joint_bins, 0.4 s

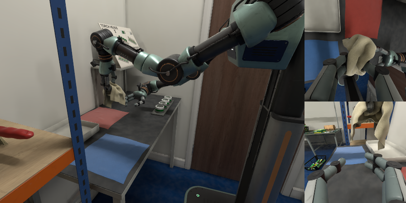R joints 34 2 36 84 -83 -19, 588 -34 884, 10 98 -17, 99 -10 0, 44, tips 0 -31 145, 12 30 146, -12 30 147. L joints 49 -11 63 10 -106 96, 648 72 998, 7 -31 -95, -10 -95 30, 0, tips 0 9 146, 12 -7 148, -12 -6 147. Torso joints 761. Base. Camera 237 770 1216, 26 -90 -34, -96 -28 3

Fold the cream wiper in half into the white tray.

111 123 166 126 133 150 89 128 128 128 128 128 128 128 128 128 128 128 128 128 128 128 0 128 128 128 128 128 128 128 128 128 128 128 128 128
